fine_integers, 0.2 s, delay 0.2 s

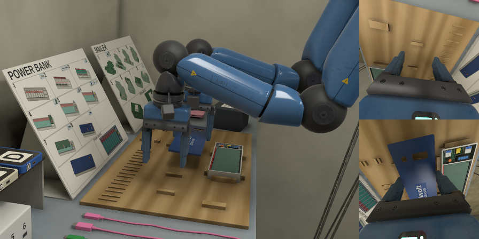R 495 -56 67, -1 1 -100, -100 0 1, 82. L 522 199 84, 0 0 -100, 100 1 0, 72. Base. Camera 359 1089 435, 14 -95 -28, -98 -17 7
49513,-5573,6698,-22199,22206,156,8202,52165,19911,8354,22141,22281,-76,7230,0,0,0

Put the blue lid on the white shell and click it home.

43812,-2792,6497,-22261,22251,717,6992,52131,19914,8379,22133,22272,-63,7230,-13,4,0
